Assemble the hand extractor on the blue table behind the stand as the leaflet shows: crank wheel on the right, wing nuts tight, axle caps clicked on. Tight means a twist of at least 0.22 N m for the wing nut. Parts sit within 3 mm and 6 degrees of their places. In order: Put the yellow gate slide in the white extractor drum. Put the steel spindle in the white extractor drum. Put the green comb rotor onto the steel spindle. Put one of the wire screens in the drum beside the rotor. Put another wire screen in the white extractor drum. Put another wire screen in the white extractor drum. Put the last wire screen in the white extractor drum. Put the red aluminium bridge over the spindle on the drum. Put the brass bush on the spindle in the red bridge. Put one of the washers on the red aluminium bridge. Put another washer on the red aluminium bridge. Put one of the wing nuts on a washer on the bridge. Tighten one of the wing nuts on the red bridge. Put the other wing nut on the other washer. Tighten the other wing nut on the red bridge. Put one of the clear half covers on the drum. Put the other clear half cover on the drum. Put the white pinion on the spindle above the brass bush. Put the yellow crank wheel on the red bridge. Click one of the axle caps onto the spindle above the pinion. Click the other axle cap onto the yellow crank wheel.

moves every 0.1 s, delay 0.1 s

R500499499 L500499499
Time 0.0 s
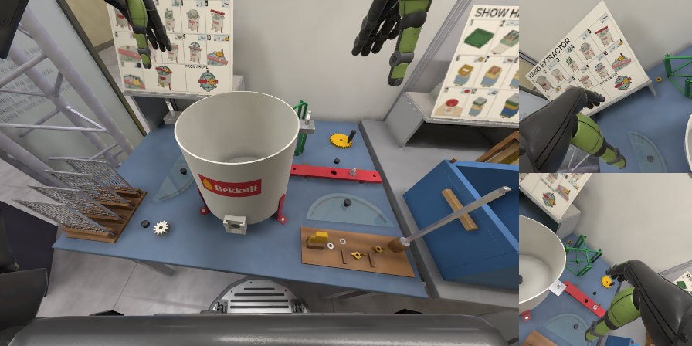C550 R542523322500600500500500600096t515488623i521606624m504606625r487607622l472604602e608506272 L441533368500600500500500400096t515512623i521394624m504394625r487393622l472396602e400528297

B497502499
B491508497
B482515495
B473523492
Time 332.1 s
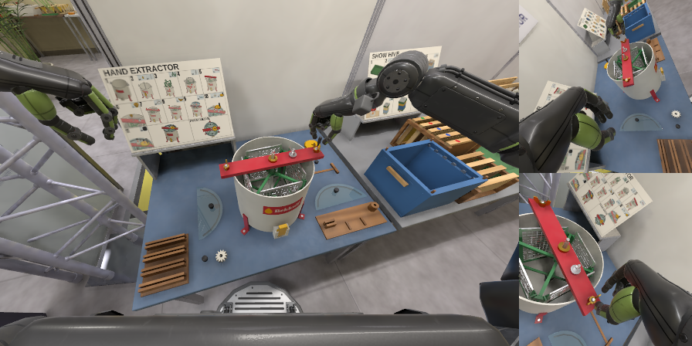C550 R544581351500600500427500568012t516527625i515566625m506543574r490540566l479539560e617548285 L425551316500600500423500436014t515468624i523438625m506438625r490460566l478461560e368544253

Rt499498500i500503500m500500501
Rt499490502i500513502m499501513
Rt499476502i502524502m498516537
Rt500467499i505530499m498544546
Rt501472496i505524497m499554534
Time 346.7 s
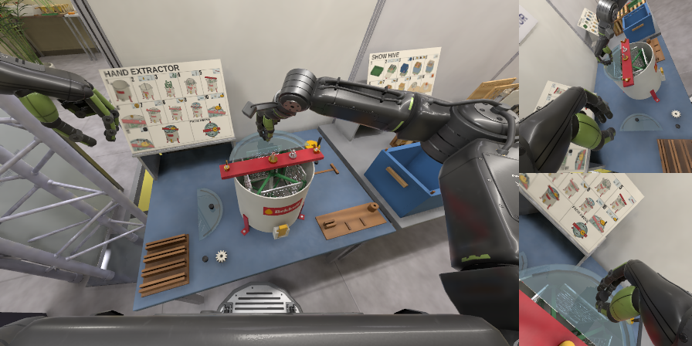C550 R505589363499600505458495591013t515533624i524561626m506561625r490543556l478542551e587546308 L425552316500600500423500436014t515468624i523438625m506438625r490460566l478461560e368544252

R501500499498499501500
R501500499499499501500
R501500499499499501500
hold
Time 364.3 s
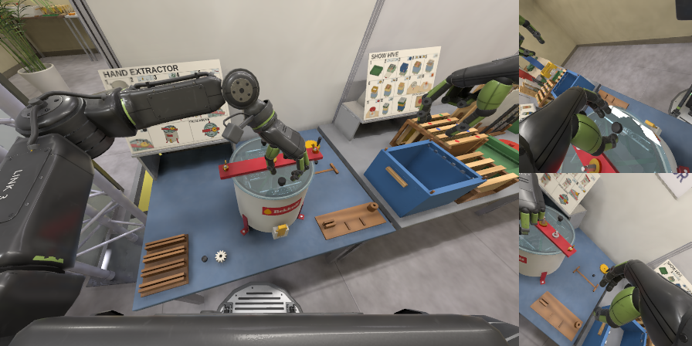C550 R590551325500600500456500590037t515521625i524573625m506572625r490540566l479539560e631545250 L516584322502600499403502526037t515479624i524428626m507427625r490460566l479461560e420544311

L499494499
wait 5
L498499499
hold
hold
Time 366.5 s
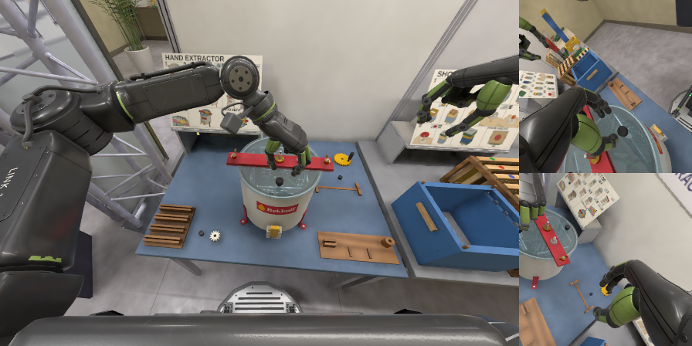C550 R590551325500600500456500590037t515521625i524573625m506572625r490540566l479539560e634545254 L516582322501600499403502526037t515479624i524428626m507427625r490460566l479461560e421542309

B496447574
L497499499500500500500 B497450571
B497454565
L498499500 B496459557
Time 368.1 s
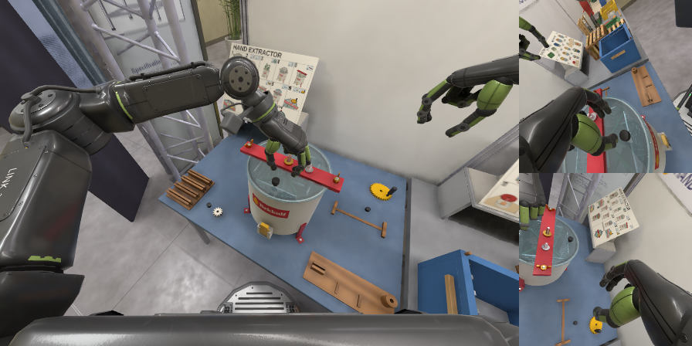C550 R590551325500600500456500590037t515521625i524573625m506572625r490540566l479539560e631545249 L516582322501600499403501526037t515479624i524428626m507427625r490460566l479461560e421542311

hold
hold
hold
Lt499503501i499495501m499505498
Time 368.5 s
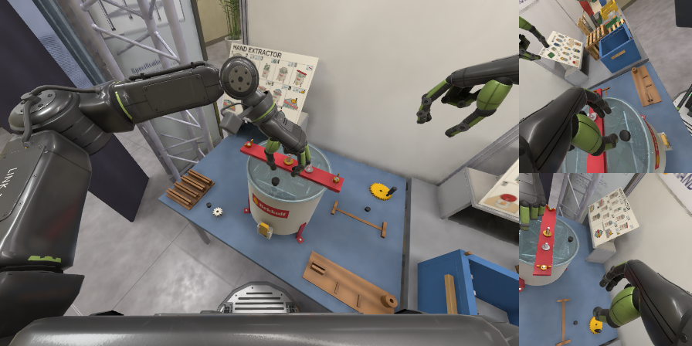C550 R590551325500600500456500590037t515521625i524573625m506572625r490540566l479539560e631545250 L516582322501600499403502526037t515479624i524428626m507427625r490460566l479461560e421542311

Lt499513502i497484502m499517488
Lt500524501i496474500m499528468
Lt500527498i494474497m500522459
Lt500520497i494484496m501510466
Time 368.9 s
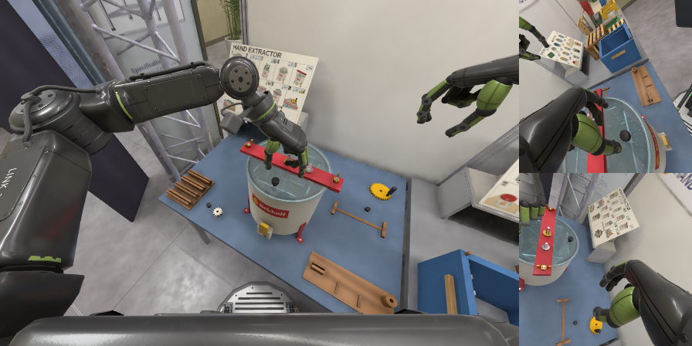C550 R590551325500600500456500590037t515521625i524573625m506572625r490540566l479539560e631545250 L516582322501600499403501526054t515498626i520405627m505452601r490460566l479461560e421542311

Lm501502485
Lm500501494
Lm500500497
hold
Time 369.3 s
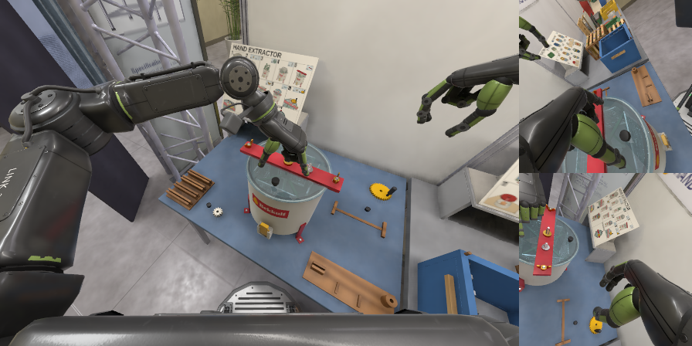C550 R590551325500600500456500590037t515521625i524573625m506572625r490540566l479539560e631545250 L516582322501600499403501526070t515512623i515398625m506457575r490460566l479461560e421542311

Lm500499499
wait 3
L483498503500496500500t501492502i500504501
L466497507500492500500t501483502i500512501
L454497509500490500500t500485501i500510500
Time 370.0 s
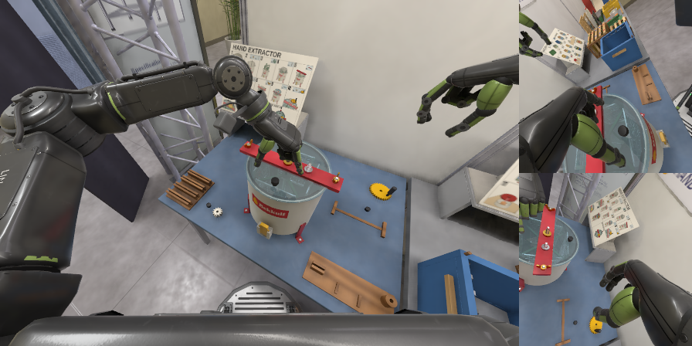C550 R590552325500600500456500590037t515521625i524573625m506572625r490540566l479539560e631545250 L511581323501600499402501521064t515508624i515402626m506456574r490460566l479461560e418542310

L449497510500489500500t500490500i500506499e459499479
L448496510500488500500t500491499i500507499
L449497510500488500500t500498500i500501500
L449501511500488501500t500492500i500508500m500500498r500500499l500499498
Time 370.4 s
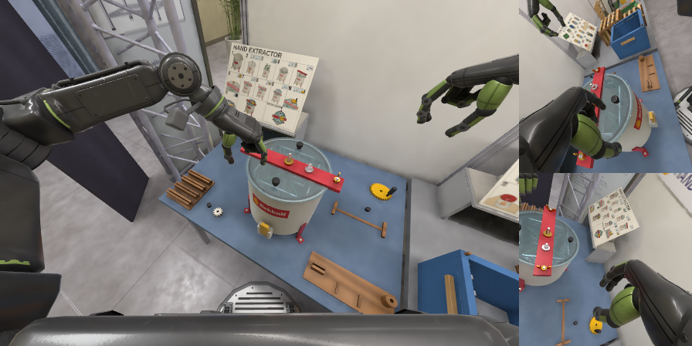C550 R590551325500600500456500590037t515521625i524573625m506572625r490540566l479539560e632545250 L486580329502600499400502502041t515491624i515414626m506456574r490460566l479461560e396544298

L450505511500488501500t500496500i500504500m501500500r500499500l500499500e468504472
L452513511500488501500m500500501r500500501e472507473
L455522510500488500500t500497500i500504500m500500501r500500501l500500501e476510474
L462532508500488500500t500489499i500511499m500500497r500500498l500500498
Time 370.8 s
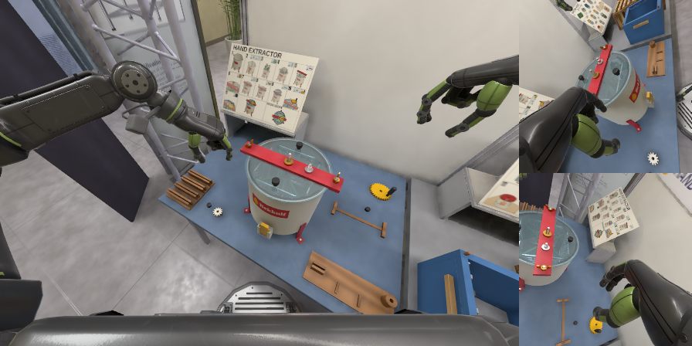C550 R590552325500600500456500590037t515521625i524573625m506572625r490540566l479539560e632545250 L468585334501600500401501485035t515487624i515418626m506456574r490460566l479460560e386546289

L469540506500488501500t500497500i500504500m500500499r500500499l500501500
L478545504500488501500t500504500i500496500m500500501
L485549502500488500500r500500501l500500501
L491551501501488500500
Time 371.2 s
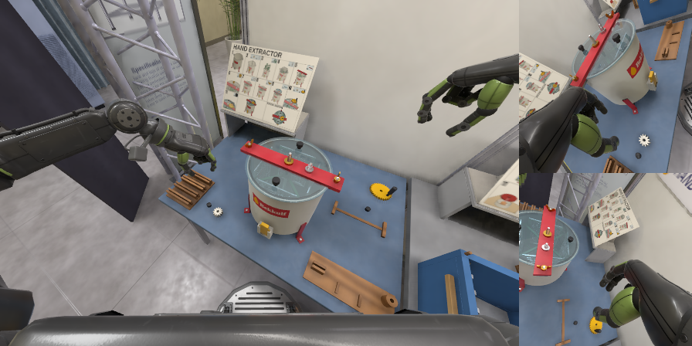C550 R590551325500600500456500590037t515521625i524573625m506572625r490540566l479539560e632545250 L455606337501600499406500465033t515486624i515420625m506456574r490460566l479461560e378554279

L495552500501488501500e499513497
L498552500501488501500e502513501
L500551500500488500500e504517503
L500551499500488500500e505518504
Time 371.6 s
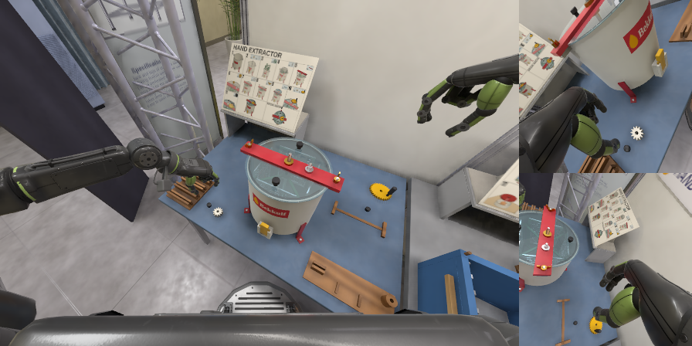C550 R590551325500600500456500590037t515521625i524573625m506572625r490540566l479539560e632545250 L454627337500600499413500451035t515488624i515419625m506456575r490460566l478461560e378559278

L499552499501487500500
L500552499501487500500
L500550500501488500500
L500543500501491500500
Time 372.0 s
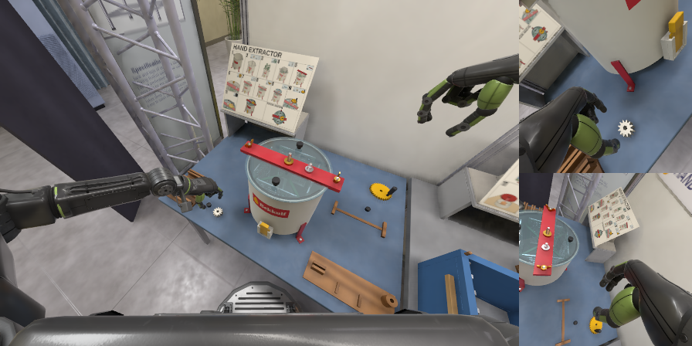C550 R590551325500600500456500590037t515521625i524573625m506572625r490540566l479539560e632545250 L454653337500600499425500434035t515488624i515419625m506456575r490460566l478461560e381571280

L499533500501495501500
L499517500
L500504499
hold
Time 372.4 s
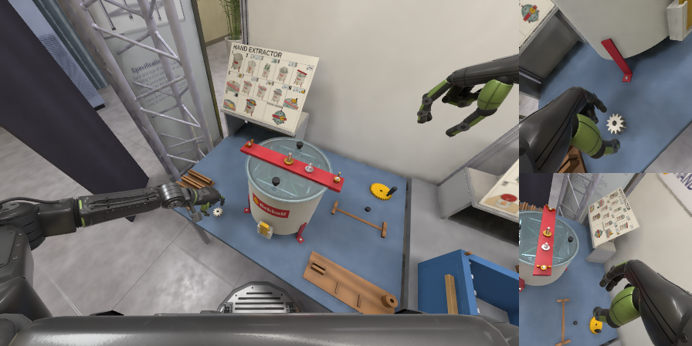C550 R590551325500600500456500590037t515521625i524573625m506572625r490540566l479539560e632545250 L454662337500600500428500430035t515488624i515419625m506456575r490460566l478461560e384577280

L499499499
L499500500t500494500i500505500
L501507501
L504514502500501499500t500494500i500505500
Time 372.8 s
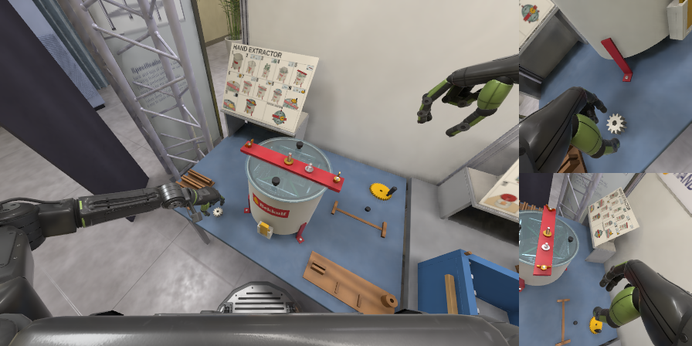C550 R590551325500600500456500590037t515521625i524573625m506572625r490540566l479539560e632545250 L454663337499600500428500430031t515485624i515421625m506456575r490460566l478461560e384577280

L503516501t500496500i500505500
L501514500500500500500t500496500i500505500
L499508499t500496500i500505500
Lt500496500i500505500
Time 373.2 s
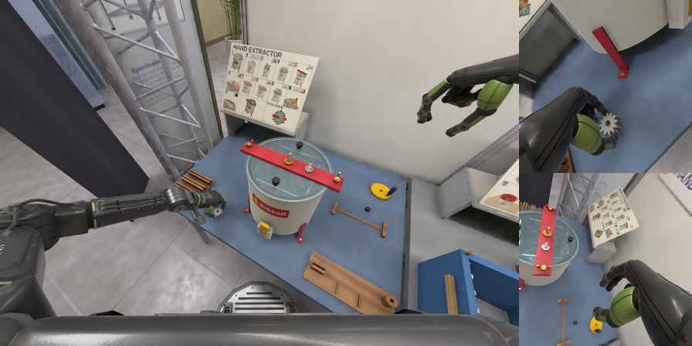C550 R590551325500600500456500590037t515521625i524573625m506572625r490540566l479539560e632545250 L455670338500600500428500431022t515479624i515428626m506456575r490460566l478461560e387581282

Lt499500500i500501500
Lt500494499i500506499m500500499r500500499l500500499
L500500499t501489497i501512497m500500497r500500497l501500497
Lt502485496i502515496
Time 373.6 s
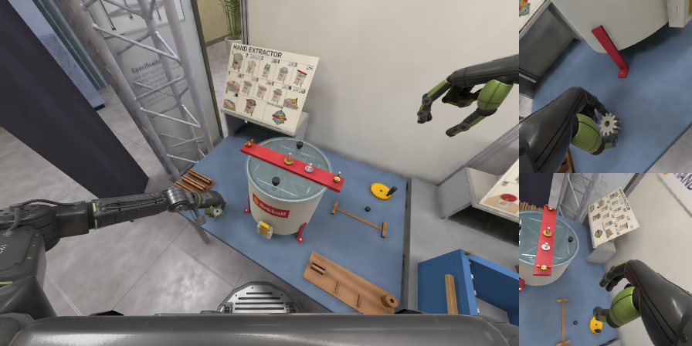C550 R590551325500600500456500590037t515521625i524573625m506572625r490540566l479539560e632545250 L455670338500600500428500431019t515477624i515430625m506456573r490460565l479461558e387581282

Lt501486497m500500497r500500497l501499497
Lt501485497i502515497m500500497r500500497
Lm500500497r500500497l500500498
Lt500491498i500509498m500500497r500500497l500500498
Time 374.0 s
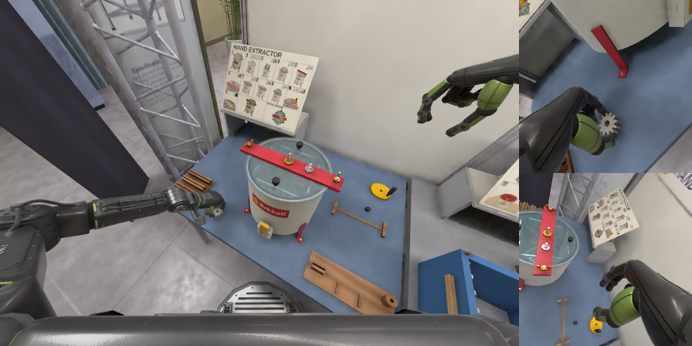C550 R590551325500600500456500590037t515521625i524573625m506572625r490540566l479539560e632545250 L455670338500600500428500431018t515477624i516431625m506456570r490460561l479460555e387581282

Lt500493499i500507498m500500497r500500497l500500498
Lm500500497l500499498
Lm500500497r500499498l500499498
Li501507499
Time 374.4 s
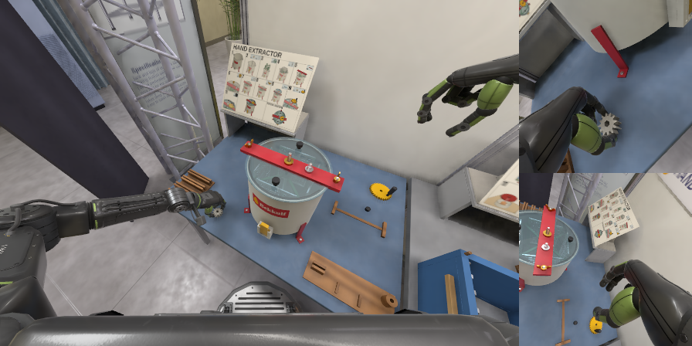C550 R590551325500600500456500590037t515521625i524573625m506572625r490540566l479539560e632545250 L455670338500600500428500431019t515477624i515430625m506456566r491460558l479459553e387581282

hold
Lm500499499r499498499
hold
L500499500
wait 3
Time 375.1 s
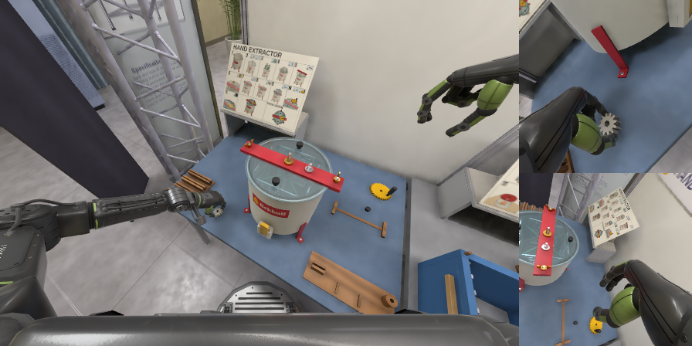C550 R590551325500600500456500590037t515521625i524573625m506572625r490540566l479539560e632545250 L455670338500600500428500431019t515477624i515430625m506455564r490457557l478459552e387581282

L499488499
L499475499500498500500
L500462499500496500500
L500453499500495500500e488479495
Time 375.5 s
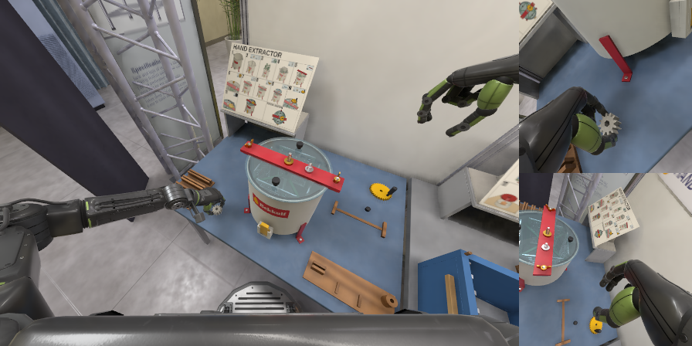C550 R590551325500600500456500590037t515521625i524573625m506572625r490540566l479539560e632545250 L455663338500600500429500429019t515477624i515430625m506455564r490457557l478459552e385579281

L499448499500494500500i501509498e489478495
L500448499500494500500t501490498i501510498e490479495
L502449499500494500500t501488497i502512497m500500499l500499499e492480497
L503448500500494500500t501486497i502513497
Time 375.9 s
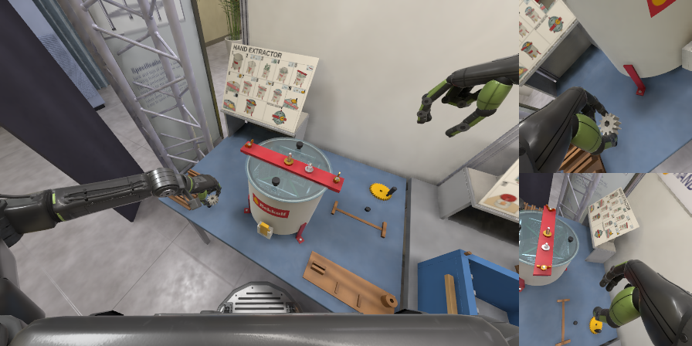C550 R590551325500600500456500590037t515521625i524573625m506572625r490540566l479539560e632545250 L456638338500600500437500422019t515477624i515430625m506455563r490457557l478459551e379568278

L506449500499494500500t501485497i502515496
L510449500499494500500t501484496i502517495
L514451501500495500500
L518452501500495500500i502516496r500500499
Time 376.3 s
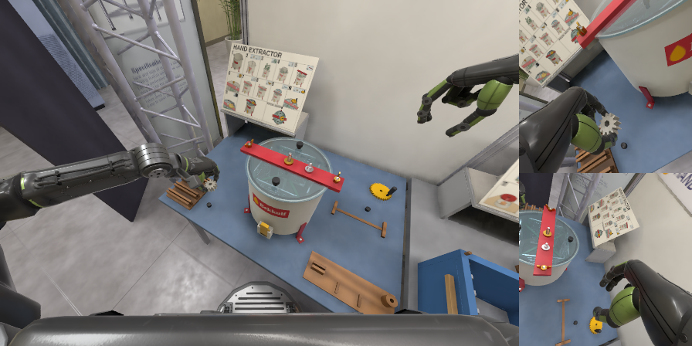C550 R590551325500600500456500590037t515521625i524573625m506572625r490540566l479539560e632545250 L459618338500600500444500417018t515476624i515431625m506455563r490457556l478458551e379563279

L522454502500494500500e513482521
L526456502500494500500
L531459503500494500500
L534462504500494500500
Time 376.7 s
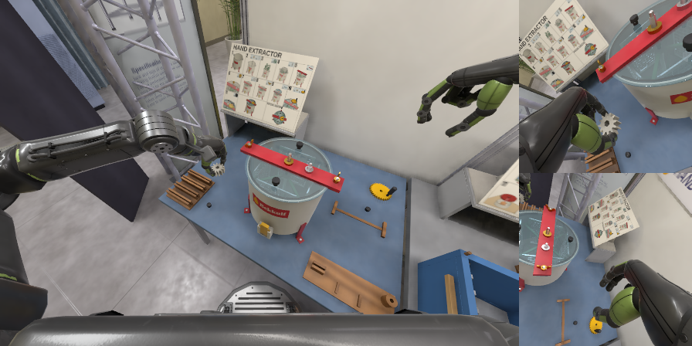C550 R590551325500600500456500590037t515521625i524573625m506572625r490540566l479539560e632545250 L470598340500600500451500413018t515476624i515431625m506455563r490457556l478458551e385556288

L537465504500494501500
L539468504500494500500
L541471504500494500500e542479527
L542472504500494500500e546477524
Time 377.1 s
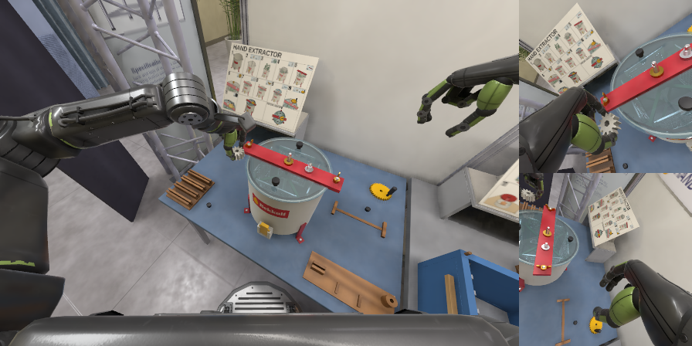C550 R590551325500600500456500590037t515521625i524573625m506572625r490540566l479539560e632545250 L489582342500600499461499408018t515476624i515431625m506455563r490457556l478458551e404546304

L543474504501494500500e547478520
L544477504501494500500
L545484504501494500500
L542495504500495499500
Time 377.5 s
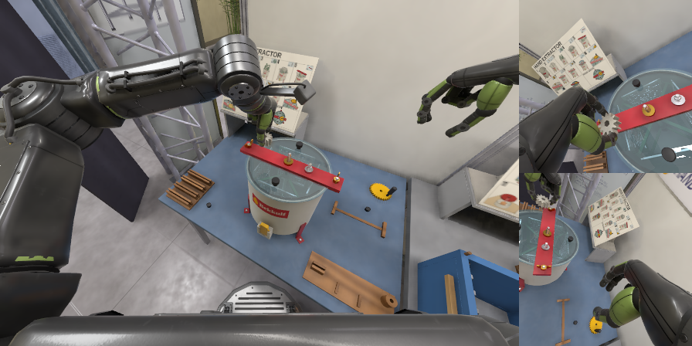C550 R590551325500600500456500590037t515521625i524573625m506572625r490540566l479539560e631545250 L509573344499600500469500405018t515476624i515431625m506455563r490457556l478458551e426537312

L527511503500496499500
L510521501501497500500
L500516499
hold
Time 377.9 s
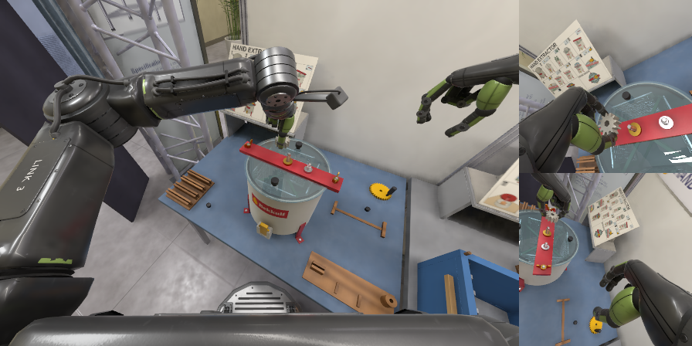C550 R590551325500600500456500590037t515521625i524573625m506572625r490540566l479539560e631545250 L516579345499600500474500404018t515476624i515431625m506455563r490457556l478458551e433540313

hold
hold
hold
hold
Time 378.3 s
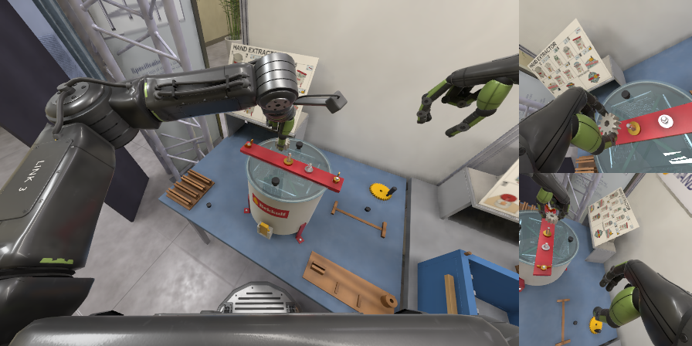C550 R590551325500600500456500590037t515521625i524573625m506572625r490540566l479539560e631545250 L517579345500600500474500404018t515476624i515431625m506455563r490457556l478458551e433540314

L500500498
L501501497500499499500
L502501496
L503501495500498500500
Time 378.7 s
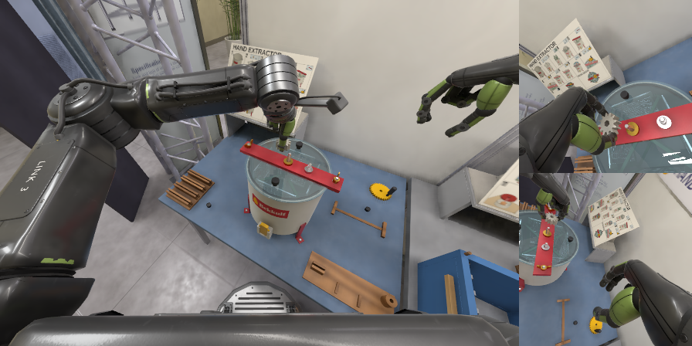C550 R590551325500600500456500590037t515521625i524573625m506572625r490540566l479539560e631545250 L518580344500600500474500403018t515476624i515431625m506455563r490457556l478458551e434541314

L504501495
L504501495501498500500
L503501496
L502501496500499500500
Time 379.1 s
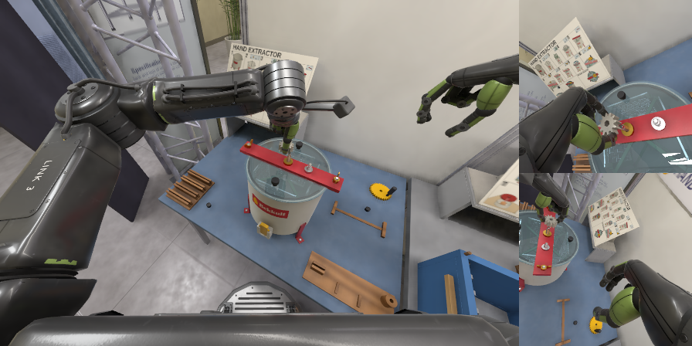C550 R590551325500600500456500590037t515521625i524573625m506572625r490540566l479539560e631545250 L519581343500600501477501403018t515476624i515431625m506455563r490457556l478458551e436541314

L502501496500498500500
L503500495
L503500495500499500500
L502500496
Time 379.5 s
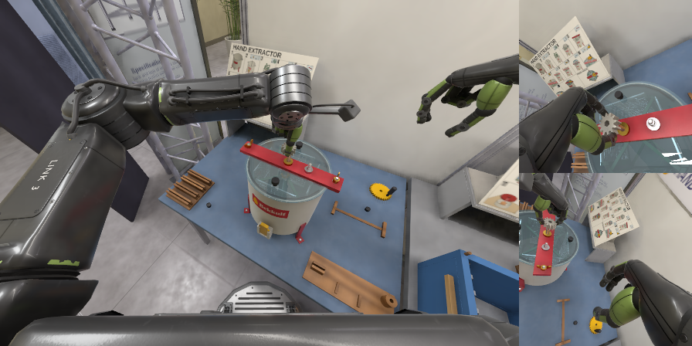C550 R590551325500600500456500590037t515521625i524573625m506572625r490540566l479539560e631545250 L521582342500600500479500402018t515476624i515431625m506455563r490457556l478458551e438541314

L501500498500499500500
L500501498
L499502499
L499502499e500499500
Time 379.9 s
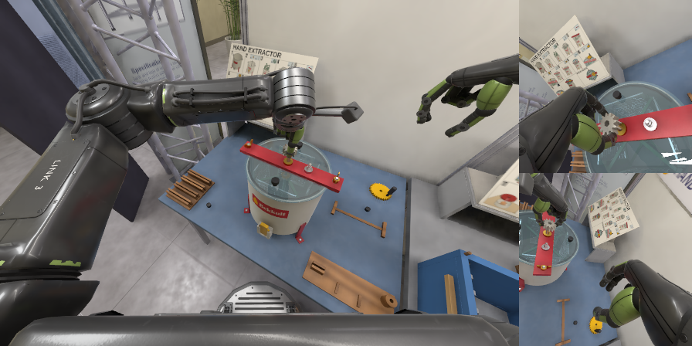C550 R590551325500600500456500590037t515521625i524573625m506572625r490540566l479539560e631545250 L522583341500600500480500402018t515476624i515431625m506455563r490457556l478458551e439541314

L499502499e501499500
L499503499e500501500
L499504498
L499503498
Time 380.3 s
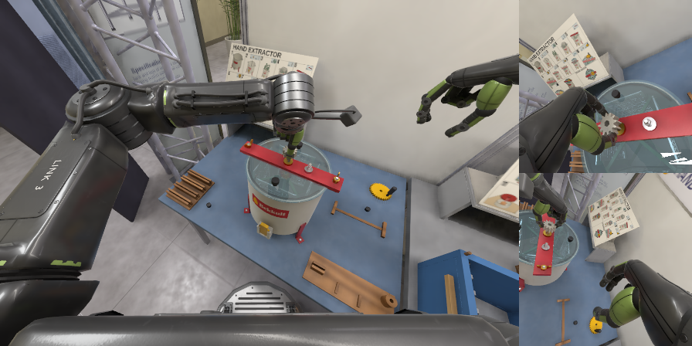C550 R590551325500600500456500590037t515521625i524573625m506572625r490540566l479539560e631545250 L522584341500600500480500402018t515476624i515431625m506455563r490457556l478458551e439541314

L499502499
L499502499
L499502499
L499502499
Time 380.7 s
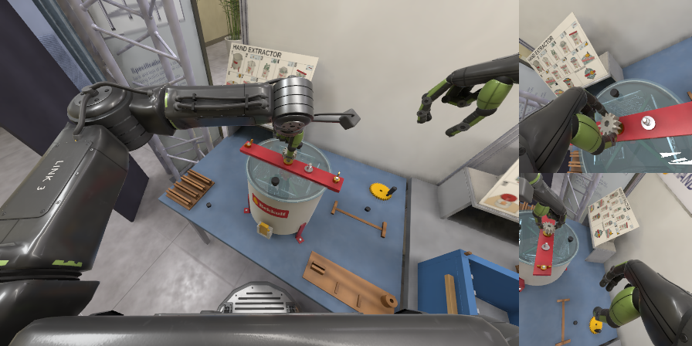C550 R590551325500600500456500590037t515521625i524573625m506572625r490540566l479539560e631545250 L522586341500600500480500402018t515476624i515431625m506455563r490457556l478458551e439542314

L499502499
L499502499
L498502499
hold
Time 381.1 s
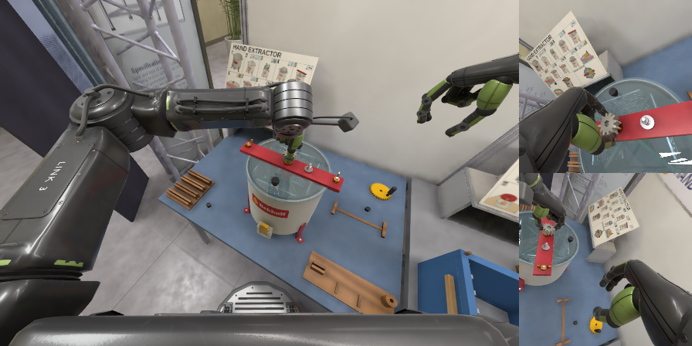C550 R590551325500600500456500590037t515521625i524573625m506572625r490540566l479539560e631545250 L522587341500600500480500402018t515476624i515431625m506455563r490457556l478458551e439542314

L499500499
hold
hold
hold
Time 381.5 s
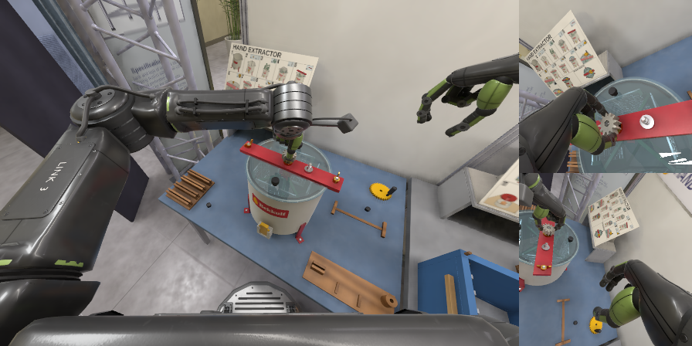C550 R590551325500600500456500590037t515521625i524573625m506572625r490540566l479539560e631545250 L522588341500600500480500402018t515476624i515431625m506455563r490457556l478458551e439543314

L499500499501501499500
L499501499501502499500
L498502499500503500500
L498502499
L499503499500502500500
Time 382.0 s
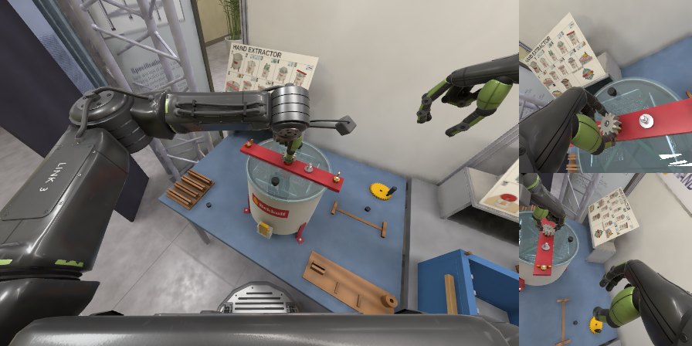C550 R590551325500600500456500590037t515521625i524573625m506572625r490540566l479539560e631545250 L522588341501600501477501403018t515476624i515431625m506455563r490457556l478458551e438544315

L499503499500503500500
L499502499500503500500
L499501499500503500500
L499501499
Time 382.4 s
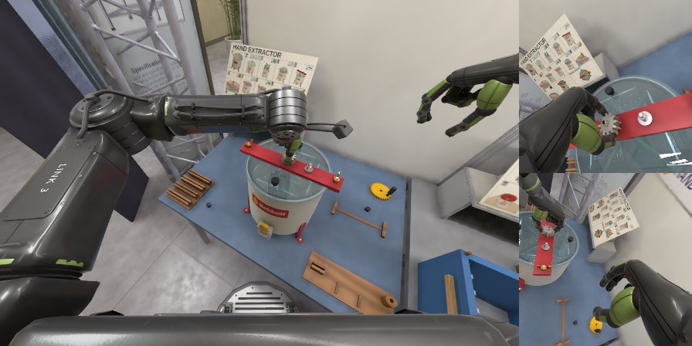C550 R590551325500600500456500590037t515521625i524573625m506572625r490540566l479539560e631545250 L522590341500600501474501404018t515476624i515431625m506455563r490457556l478458551e437545314

L499501499
L499502499
L499499499
hold
hold
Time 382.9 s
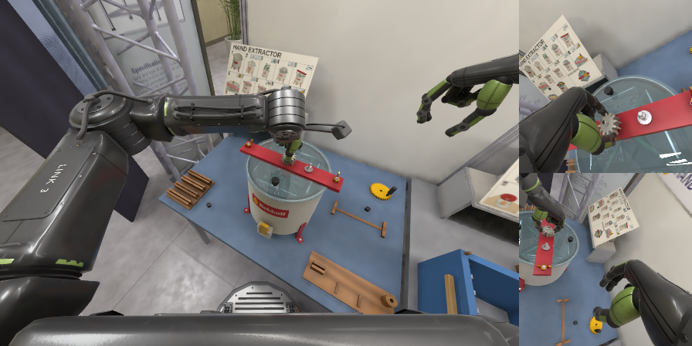C550 R590551325500600500456500590037t515521625i524573625m506572625r490540566l479539560e631545250 L522590341500600500472501404018t515476624i515431625m506455563r490457556l478458551e437545315

hold
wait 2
R507512503500502500500 Lt500491498i501509498
R516526508500504500500 Lt500499500i500501500
R522535511500505500500 Lt500502500i500498500
